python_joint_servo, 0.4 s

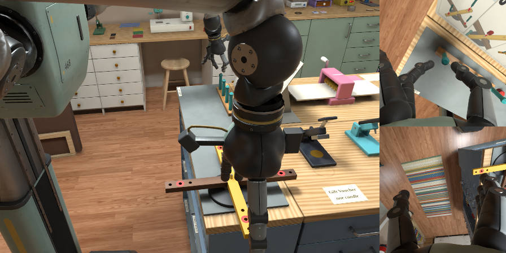R joints 146 53 -143 109 -76 26 44, 484 -380 1205, 0 -1 -100, 0 100 -1, 126, tips 0 -75 145, 23 74 147, 0 74 147, -23 74 147. L joints 99 66 -125 60 -56 8 -145, 556 679 999, 20 15 -97, 60 -80 -1, 30, tips 0 25 145, 23 -101 131, 0 -23 146, -23 -98 133. Torso joints 869. Base. Camera 401 -687 1544, 0 84 -54, 100 -1 -2
right.servo_j([2.540, 0.920, -2.501, 1.900, -1.325, 0.458, 0.773])
right.gripper.move(0.126)
right.move_thumb(0.000, -0.075, 0.145)
right.move_index(0.023, 0.074, 0.147)
right.move_middle(0.000, 0.074, 0.147)
right.move_ring(-0.023, 0.074, 0.147)
left.servo_j([1.722, 1.151, -2.175, 1.042, -0.978, 0.137, -2.526])
left.gripper.move(0.030)
left.move_thumb(0.000, 0.025, 0.145)
left.move_index(0.023, -0.101, 0.131)
left.move_middle(0.000, -0.023, 0.146)
left.move_ring(-0.023, -0.098, 0.133)
torso.move(0.869)
base.move(0.000, 0.000, 0.000)

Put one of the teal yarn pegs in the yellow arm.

left.servo_j([1.719, 1.146, -2.174, 1.040, -0.977, 0.137, -2.523])
left.gripper.move(0.031)
left.move_index(0.023, -0.103, 0.129)
left.move_middle(0.000, -0.024, 0.146)
left.move_ring(-0.023, -0.102, 0.129)
